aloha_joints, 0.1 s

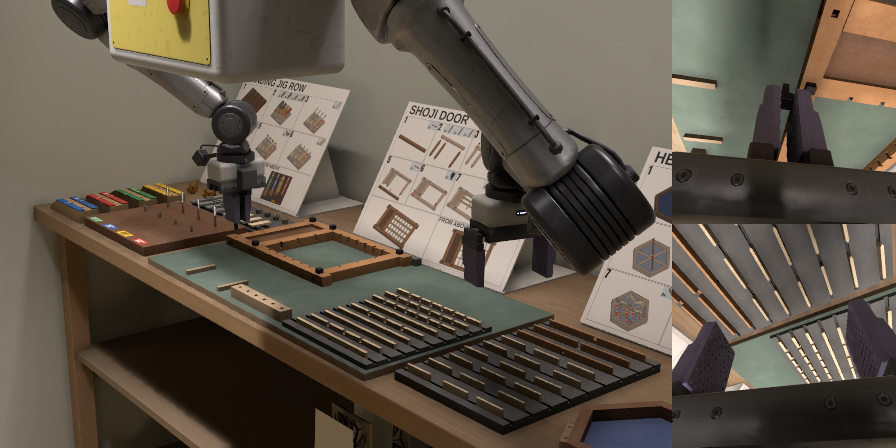R joints 14 47 -51 128 39 -95 -15, 303 -220 153, 0 0 -100, -96 26 0, 94. L joints 14 77 -64 111 54 -52 -48, 279 444 93, 0 0 -100, 100 0 0, 10. Torso joints 625. Base. Camera -652 -1125 581, 57 78 -27, 80 -59 -1
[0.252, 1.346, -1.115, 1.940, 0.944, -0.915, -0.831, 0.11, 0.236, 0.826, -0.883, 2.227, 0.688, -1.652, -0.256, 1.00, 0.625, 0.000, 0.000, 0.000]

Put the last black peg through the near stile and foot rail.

[0.280, 1.327, -1.104, 1.791, 1.051, -0.876, -0.992, 0.00, 0.236, 0.826, -0.883, 2.227, 0.688, -1.652, -0.256, 1.00, 0.625, 0.000, 0.000, 0.000]
